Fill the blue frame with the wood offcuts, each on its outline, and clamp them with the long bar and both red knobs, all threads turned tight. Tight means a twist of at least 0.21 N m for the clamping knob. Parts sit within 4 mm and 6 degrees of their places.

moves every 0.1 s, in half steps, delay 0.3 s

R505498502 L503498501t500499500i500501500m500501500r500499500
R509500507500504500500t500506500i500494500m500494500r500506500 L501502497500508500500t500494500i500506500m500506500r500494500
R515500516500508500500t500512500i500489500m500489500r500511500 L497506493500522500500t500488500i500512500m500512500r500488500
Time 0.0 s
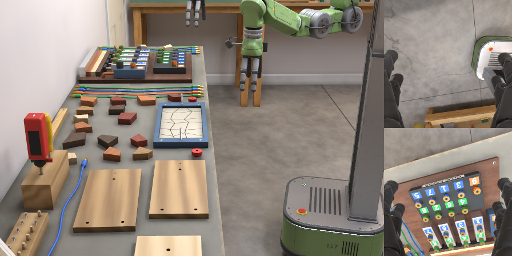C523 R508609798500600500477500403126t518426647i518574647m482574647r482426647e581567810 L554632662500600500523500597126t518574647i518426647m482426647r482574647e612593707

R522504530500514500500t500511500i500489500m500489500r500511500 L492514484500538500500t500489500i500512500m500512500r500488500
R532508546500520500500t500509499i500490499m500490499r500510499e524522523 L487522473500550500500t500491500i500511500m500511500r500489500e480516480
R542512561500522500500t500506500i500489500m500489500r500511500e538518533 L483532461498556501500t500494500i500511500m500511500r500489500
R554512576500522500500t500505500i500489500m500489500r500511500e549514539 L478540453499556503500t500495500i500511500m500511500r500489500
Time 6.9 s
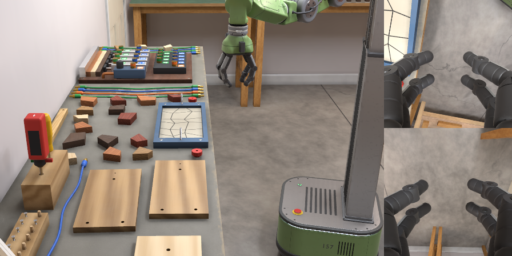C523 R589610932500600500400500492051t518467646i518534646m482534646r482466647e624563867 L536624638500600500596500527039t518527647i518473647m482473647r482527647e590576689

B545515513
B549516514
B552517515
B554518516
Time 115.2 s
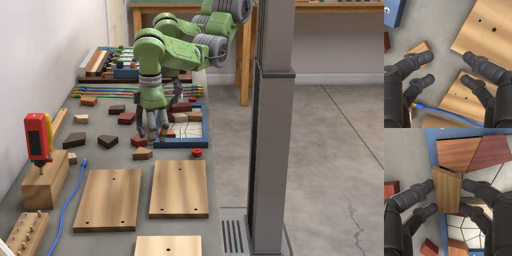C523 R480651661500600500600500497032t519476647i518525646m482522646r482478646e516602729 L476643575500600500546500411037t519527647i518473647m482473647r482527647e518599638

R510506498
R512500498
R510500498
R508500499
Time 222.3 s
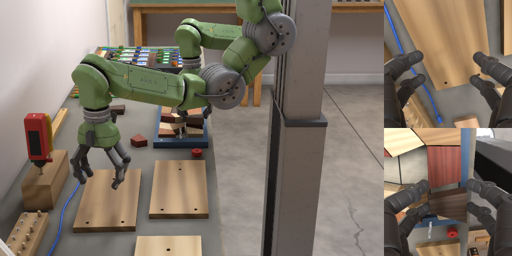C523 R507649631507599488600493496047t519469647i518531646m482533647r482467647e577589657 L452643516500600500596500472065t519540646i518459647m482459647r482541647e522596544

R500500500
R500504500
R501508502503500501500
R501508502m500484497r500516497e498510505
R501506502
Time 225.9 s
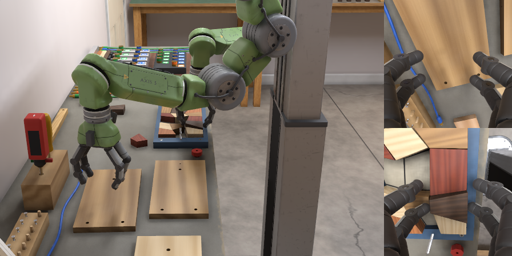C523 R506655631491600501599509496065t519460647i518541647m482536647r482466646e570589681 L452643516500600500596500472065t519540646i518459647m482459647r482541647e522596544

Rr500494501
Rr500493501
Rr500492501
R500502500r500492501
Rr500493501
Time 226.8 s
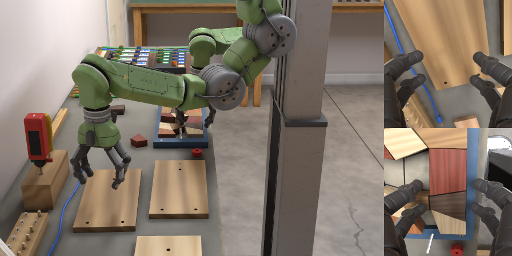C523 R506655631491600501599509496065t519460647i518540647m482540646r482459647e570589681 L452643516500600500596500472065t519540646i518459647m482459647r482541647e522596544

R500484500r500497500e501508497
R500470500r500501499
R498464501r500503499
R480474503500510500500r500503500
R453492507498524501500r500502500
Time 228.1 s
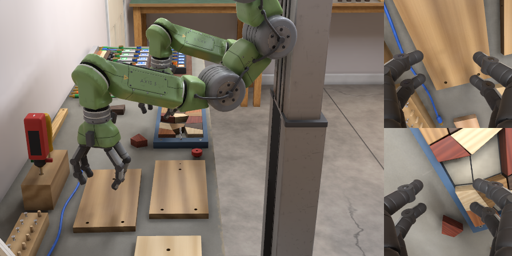C523 R467649639494600502583506444065t519460647i518540647m482540646r482460647e548604649 L451643516500600500596500472065t519540646i518459647m482459647r482541647e522597544

R409500565498546501500
R431500588498546501500
R454502599497546499500
R471502599499546498500
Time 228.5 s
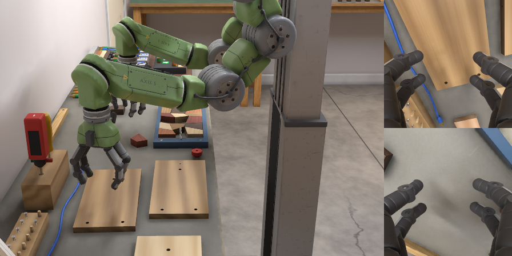C523 R445649650496600501559503419065t519460647i518540647m482540646r482460647e524606646 L451643516500600500596500472065t519540646i518459647m482459647r482541647e522597544

R481502586499546498500
R487500567499544498500
R493500543499534498500
R497500525501522497500
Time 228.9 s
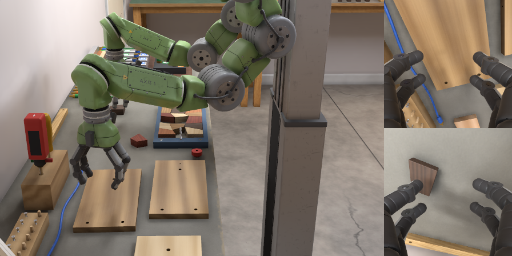C523 R438649668498600500531501405065t519460647i518540647m482540646r482460647e512605650 L452643516500600500596500472065t519540646i518459647m482459647r482541647e522597544

R498498511502512499500
hold
hold
R504500499
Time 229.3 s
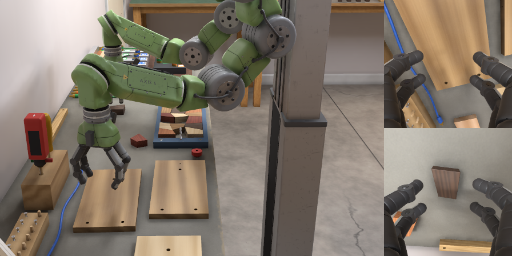C523 R437649675500600500513500401065t519460647i518540647m482540646r482460647e508605652 L451643516500600500596500472065t519540646i518459647m482459647r482541647e522597544

hold
hold
hold
hold
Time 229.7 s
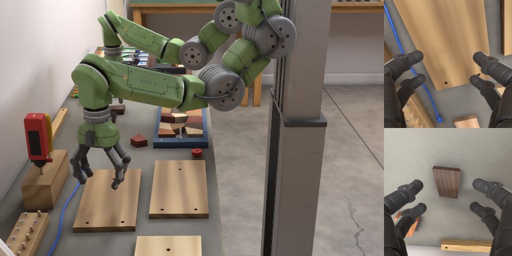C523 R437649675500600500513500401065t519460647i518540647m482540646r482460647e509605652 L452643516500600500596500472065t519540646i518459647m482459647r482541647e522597544

R504498499
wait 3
R501512502m500499500
R501528502t500504500i500494500m500494500r500506500
R501536502t500502500i500498500m500498500r500502500
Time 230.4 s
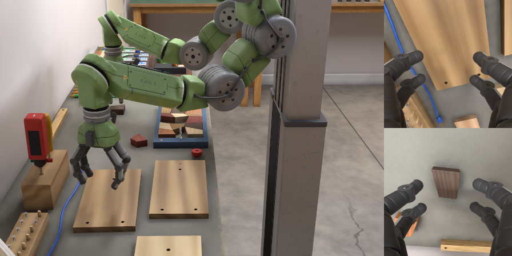C523 R437649675500600500513500401065t519460647i518540647m482540646r482460647e509605652 L452643516500600500596500472065t519540646i518459647m482459647r482541647e522597544

R502536499t500502500i500497500m500497500r500503500
R502530499t500506499i500492499m500492499r500508499
R502520499t500502500i500497500m500497500r500503500
R502510499i500501500m500501500r500499500
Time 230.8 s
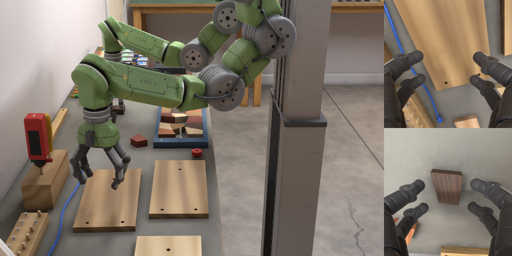C523 R437657675500600500513500401059t519462647i518537647m482537647r482463647e509607652 L451643516500600500596500472065t519540646i518459647m482459647r482541647e522597544

Ri500503500r500497500
R503498501500498500500i500502500
R503498501
hold
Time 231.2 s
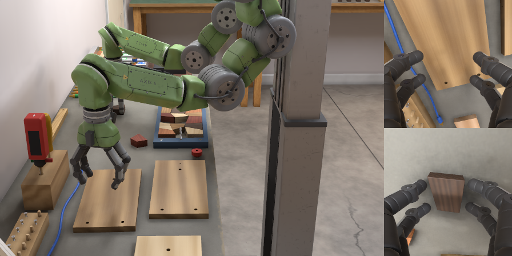C523 R437660675500600500513500401055t519465647i518535646m482535646r482465647e510608652 L452643516500600500596500472065t519540646i518459647m482459647r482541647e522597544

Rt500503500i500497500m500497500r500503500
Rt500508500i500492500m500492500r500508500
Rt500512500i500488500m500488500r500512500
Rt500512500i500488500m500488500r500512500
Rt500501499i500497499m500498499r500502499
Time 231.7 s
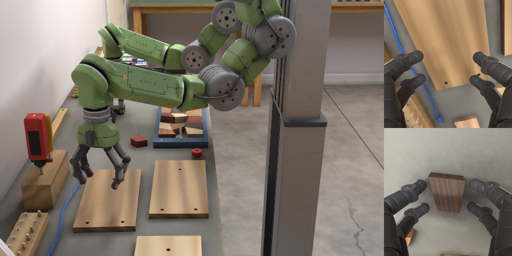C523 R437659675500600500514500401053t519466647i518535646m482534646r482465646e510608652 L452643516500600500596500472065t519540646i518459647m482459647r482541647e522597544

Rt500504498i500492498m500497499r500503499
R502498499m500497498
R502492499t500509498i500490498m500493499r500506499
R502482499m500494499
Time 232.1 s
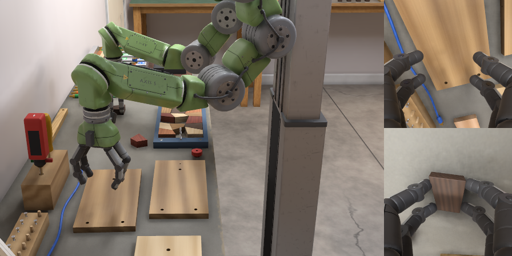C523 R437659675500600500514500401042t519471647i518529647m482526646r482475646e510608652 L452643516500600500596500472065t519540646i518459647m482459647r482541647e522597544

R502470499
R502460499498498501500
R503456492499488503500
R507458478499476503500
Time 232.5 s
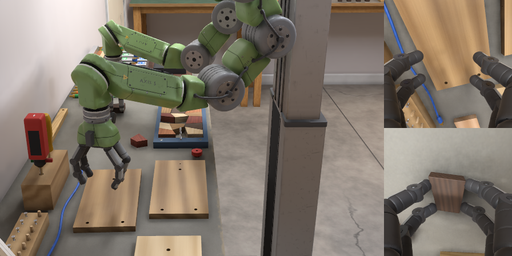C523 R437656675500600500514500401041t519472647i518529647m482524646r482476646e510607652 L451643516500600500596500472065t519540646i518459647m482459647r482541647e522597544

R518468440499464503500
R528480406500456504500
R535490390500452504500
R544498391498452505500
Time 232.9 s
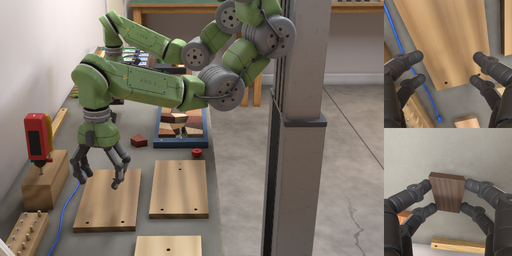C523 R439647666497600499534500406041t519472647i518529647m482524646r482476646e512605650 L451643516500600500596500472065t519540646i518459647m482459647r482541647e522597544

R567500411498452505500
R592502433498450505500
R607502461500450504500
R611500481500452506500
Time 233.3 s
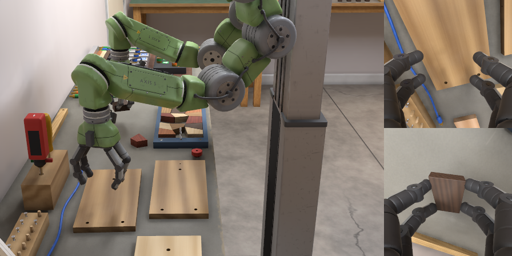C523 R448646646494600498562502421041t519472647i518529647m482524646r482476646e526606646 L452643516500600500596500472065t519540646i518459647m482459647r482541647e522597544

R601500489500452506500
R586502491500452506500
R569504495502452506500
R552504497502454506500
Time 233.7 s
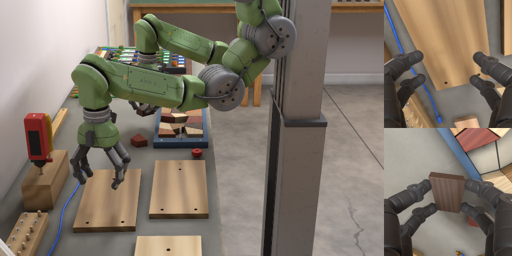C523 R471646640490599496586506449041t519472647i518529647m482524646r482476646e551604647 L452643516500600500596500472065t519540646i518459647m482459647r482541647e522597544

R535506497501462504500
R521508499501476502500
R508504499501488502500
hold
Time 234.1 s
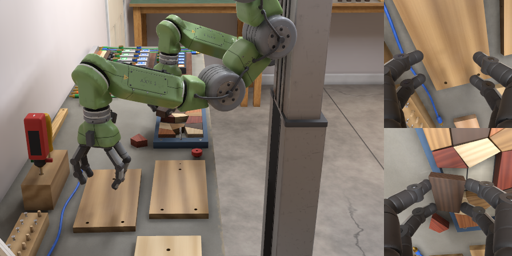C523 R483647639488599494598511482041t519472647i518529647m482524646r482476646e566599648 L452643516500600500596500472065t519540646i518459647m482459647r482541647e522597544

hold
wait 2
R501500502
hold
hold
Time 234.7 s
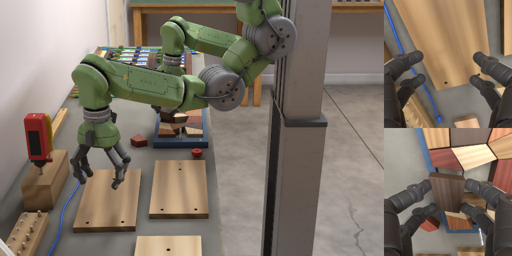C523 R483648639487599493598512485041t519472647i518529647m482524646r482476646e567599648 L452643516500600500596500472065t519540646i518459647m482459647r482541647e522597544

hold
R500504500500498500500
R498510501500494500500
R501512502
R501510502
R501506502
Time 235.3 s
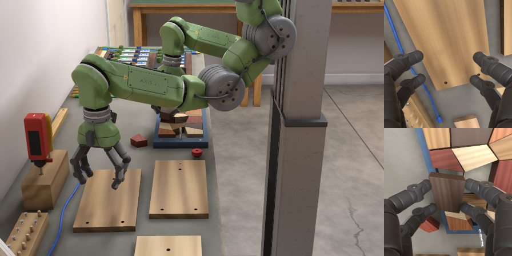C523 R483649639488599493599511487041t519472647i518529647m482524646r482476646e567599648 L452643516500600500596500472065t519540646i518459647m482459647r482541647e522597544

R501502504502500499500
R501502504502500495500
R500506500503500492500
R497508499507500489500
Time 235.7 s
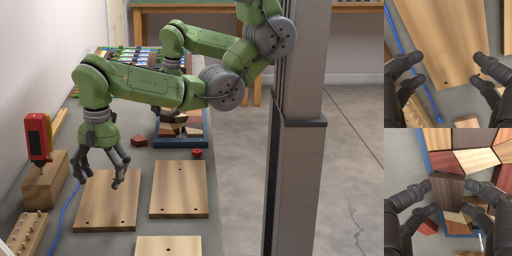C523 R483651640488599494599511488041t519472647i518529647m482524646r482476646e567599648 L452643516500600500596500472065t519540646i518459647m482459647r482541647e522597544

R495508498508500486500
R499508496506500487500
R500506496505500492500
R502508499502500495500
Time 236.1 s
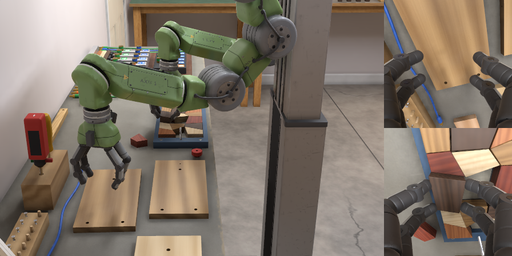C523 R483652639496600498599504488041t519472647i518529647m482524646r482476646e561601649 L452643516500600500596500472065t519540646i518459647m482459647r482541647e522597544

R504510500
R503508501500500504500
R500506500501500508500
R500506500500500506500
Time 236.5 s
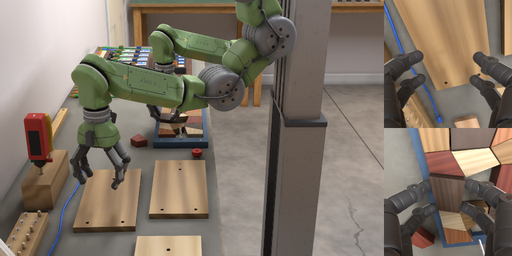C523 R483654639501600500599499488041t519472647i518529647m482524646r482476646e558601650 L452643516500600500596500472065t519540646i518459647m482459647r482541647e522597544

R501510502
hold
hold
hold
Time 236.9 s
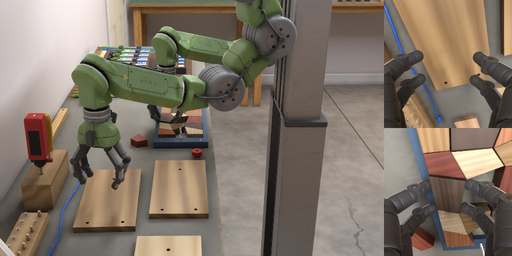C523 R483656639497600500599503488041t519472647i518529647m482524646r482476646e561602650 L452643516500600500596500472065t519540646i518459647m482459647r482541647e522597544

Rt500503499i500495499m500497499r500502499
Rt500501500i500499500m500499500r500501500
Rt500499500i500501500m500501500r500499500
Rt500498500i500502500m500502500r500498500
Rt500498500i500502500m500503500r500497500
Rt500497500i500503500m500503500r500497500
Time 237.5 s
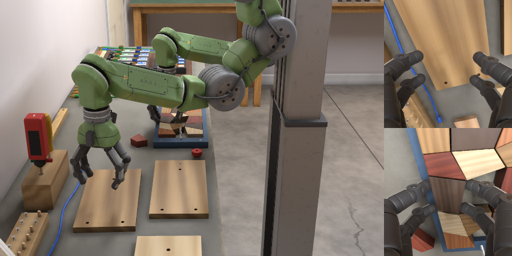C523 R483656639497600500599503488043t519471647i518530647m482525646r482475646e561602650 L452643516500600500596500472065t519540646i518459647m482459647r482541647e522597544

Rt500495500i500505500m500508500r500491500
Ri500504500
Rm500506500
hold
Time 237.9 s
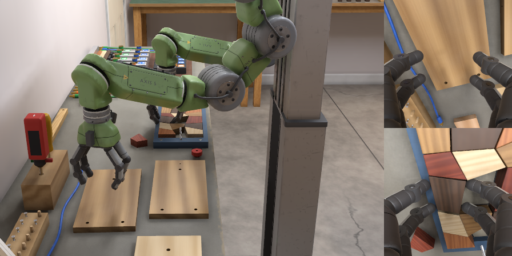C523 R483656639497600500599503488051t519467647i518534647m482531646r482470646e561602650 L452643516500600500596500472065t519540646i518459647m482459647r482541647e522597544

R500496500
R500488500r500499501
R502476499
R502464499
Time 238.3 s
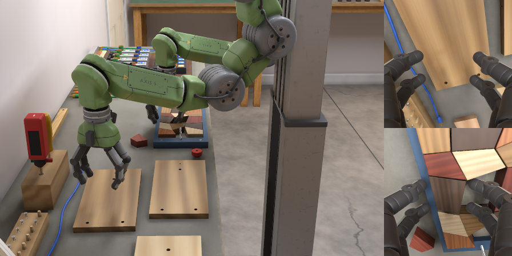C523 R483656639497600500599503488054t519465647i518535647m482535646r482466646e561602650 L452643516500600500596500472065t519540646i518459647m482459647r482541647e522597544

R490468502500494500500
R467484504500484500500
R438496506500474500500
R407500510502466499500
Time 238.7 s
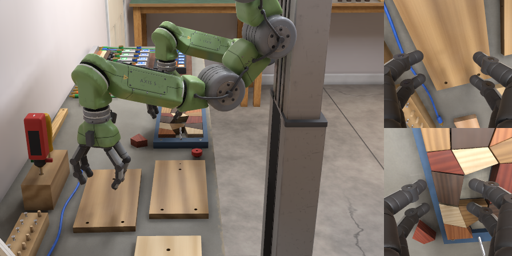C523 R482650639497600500599503490054t519465647i518535647m482535646r482465647e559601650 L452643516500600500596500472065t519540646i518459647m482459647r482541647e522597544

R390498514502460499500
R384498516501458502500
R388498527501458502500
R396498546501460502500
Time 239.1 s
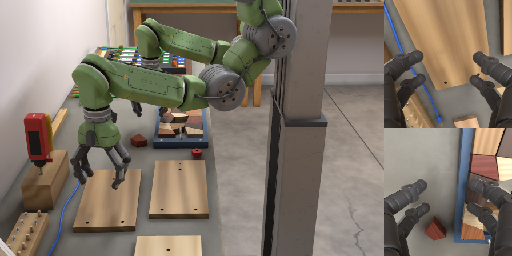C523 R464650641498600500599502514054t519465647i518535647m482535646r482465647e540603646 L452643516500600500596500472065t519540646i518459647m482459647r482541647e522597544

R410496566501460502500
R422498583503458501500
R432498592503458501500
R434498598501458502500
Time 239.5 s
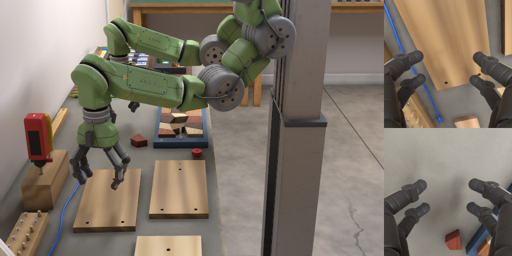C523 R441650650498600499590502544054t519465647i518535647m482535646r482465647e518602646 L451643516500600500596500472065t519540646i518459647m482459647r482541647e522597544

R434500598501458502500
R434500598503458501500
R437498594503458501500
R444498588503458501500
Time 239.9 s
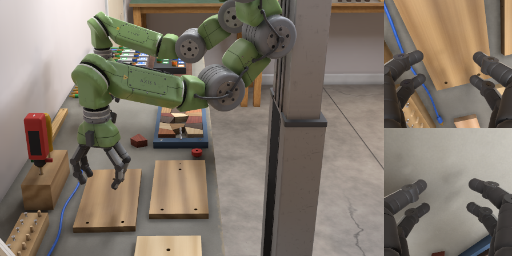C523 R426649671499600498572502570054t519465647i518535647m482535646r482465647e500597653 L452643516500600500596500472065t519540646i518459647m482459647r482541647e522597544

R450500577503458501500
R460500562503460501500
R472498545503464501500
R483498528501472502500
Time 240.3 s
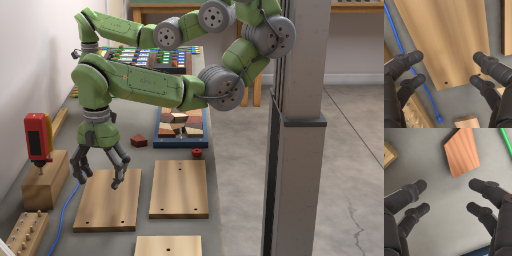C523 R412649691500600499543501590054t519465647i518535647m482535646r482465647e485589663 L451643516500600500596500472065t519540646i518459647m482459647r482541647e522597544

R492500514501484502500
R498500505
hold
hold
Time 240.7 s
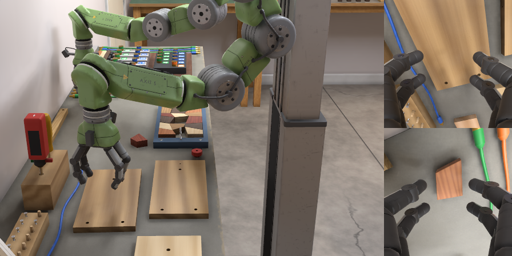C523 R408650697500600499527500596054t519465647i518535647m482535646r482465647e479585667 L451643516500600500596500472065t519540646i518459647m482459647r482541647e522597544

hold
hold
hold
R503496497
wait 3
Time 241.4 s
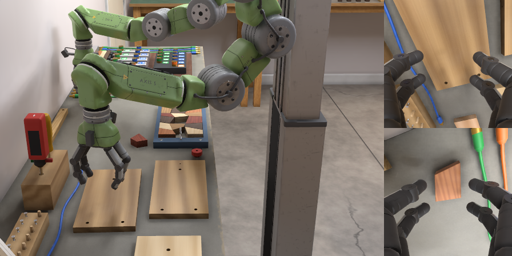C523 R408649697500600500527500596054t519465647i518535647m482535646r482465647e479585667 L451643516500600500596500472065t519540646i518459647m482459647r482541647e522597544

R502512499t500498500i500501500m500502501r500498500
R502528499
R502536499
R502536499i500501500
R504530499
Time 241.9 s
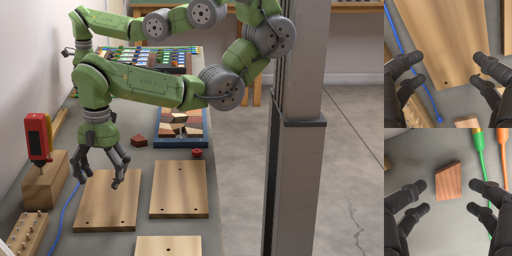C523 R408652697500600500527500596056t519464647i518536647m482536647r482464647e479586667 L452643516500600500596500472065t519540646i518459647m482459647r482541647e522597544

R502518499
R502508499
hold
hold
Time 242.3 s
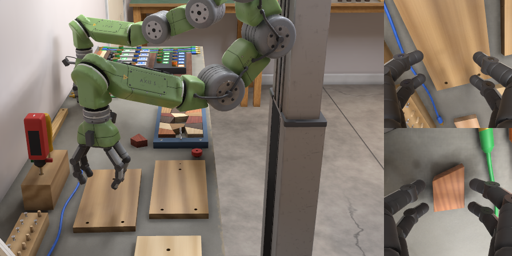C523 R408659697500600500527500596057t519463647i518536647m482537647r482463647e479588667 L451643516500600500596500472065t519540646i518459647m482459647r482541647e522597544

hold
Rt500506500i500494500m500494500r500506500
Rt500511500i500489500m500488500r500511500
Rt500503499i500495499m500495499r500505499
Rt500506499i500490498m500490498r500510498
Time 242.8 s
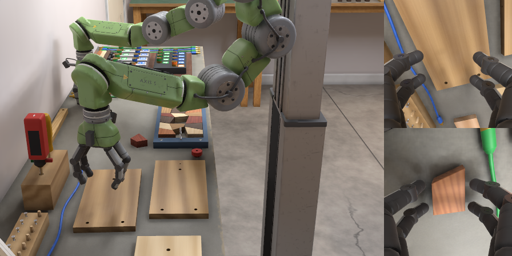C523 R408659697500600500527500596055t519464647i518536647m482536647r482464647e479588667 L452643516500600500596500472065t519540646i518459647m482459647r482541647e522597544

Rt500505499m500491498r500509498
Ri500492499m500491498r500510498
hold
Rm500491498
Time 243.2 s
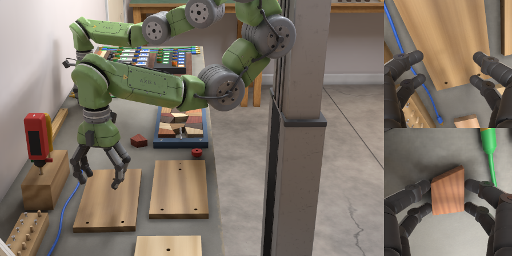C523 R408659697500600500527500596041t519471646i518528646m482530647r482469646e479588667 L451643516500600500596500472065t519540646i518459647m482459647r482541647e522597544

R502494499
R502486499
R502476499
R502466499
R505458496500504500500
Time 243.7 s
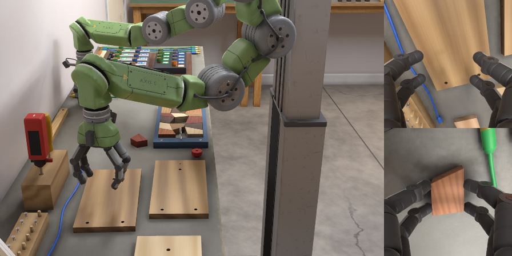C523 R408658697500600500527500596040t519472646i518527646m482529646r482470646e479588667 L451643516500600500596500472065t519540646i518459647m482459647r482541647e522597544

R511456489500512500500
R524462467498522501500
R544474436499530503500
R562484415499534503500
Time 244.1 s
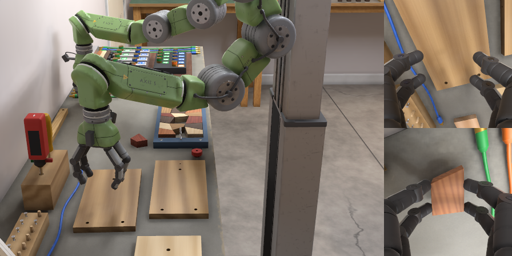C523 R409650696499600500531500595040t519472646i518527646m482529646r482470646e480587666 L451643516500600500596500472065t519540646i518459647m482459647r482541647e522597544

R567492406496536501500
R567498406496538500500
R567502406496538500500
R566502409496536501500
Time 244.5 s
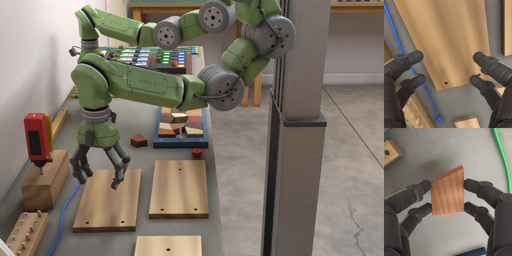C523 R418646682497600499550502587040t519472646i518527646m482529646r482470646e495593657 L451643516500600500596500472065t519540646i518459647m482459647r482541647e522597544

R566502409496536500500
R568502410494536500500
R574502414494536500500
R583502426494536500500
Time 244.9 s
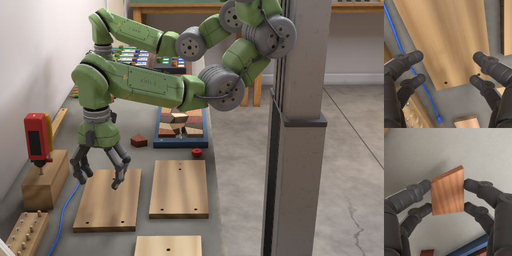C523 R433646660495600498574505567040t519472646i518527646m482529646r482470646e511599649 L452643516500600500596500472065t519540646i518459647m482459647r482541647e522597544

R595502445496536500500
R605502462496536500500
R612502479494536500500
R613502487494536500500
